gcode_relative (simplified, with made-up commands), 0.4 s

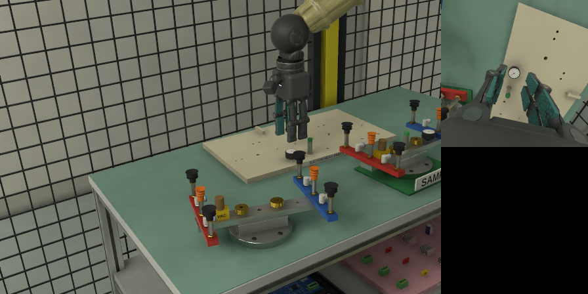R 817 -99 92, 0 0 -100, 86 -51 0, 40. Base. Camera 298 936 570, 53 -75 -41, -83 -55 -7

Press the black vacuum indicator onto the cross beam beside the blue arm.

G91 G1 X-0.8 Y0.2 Z-37.3 A0.0 B0.0 C-1.1 S40.4
